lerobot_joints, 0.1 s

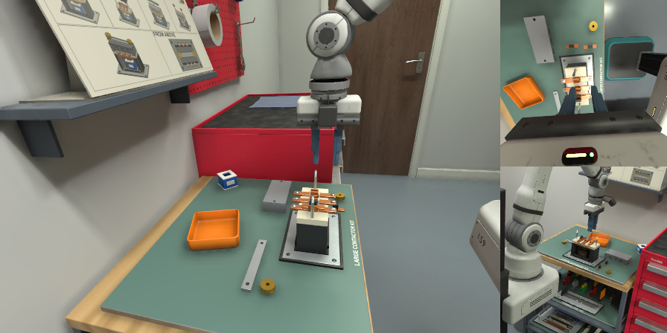R joints 9 10 124 -1 46 -101, 455 -62 987, 0 -1 -100, -100 -5 0, 28. Torso joints 483. Base. Camera 429 458 1199, 31 -86 -40, -95 -31 -7
{"j1.pos": 8.8, "j2.pos": 10.2, "j3.pos": 123.9, "j4.pos": -0.5, "j5.pos": 45.9, "j6.pos": -101.2, "grip.pos": 25, "t1.pos": 483.2, "forward.pos": 0.0, "left.pos": 0.0, "turn_left.pos": 0.0}

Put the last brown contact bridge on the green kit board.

{"j1.pos": 2.7, "j2.pos": 13.5, "j3.pos": 123.8, "j4.pos": -0.1, "j5.pos": 42.8, "j6.pos": -95.4, "grip.pos": 25, "t1.pos": 483.2, "forward.pos": -0.1, "left.pos": 0.0, "turn_left.pos": 0.0}
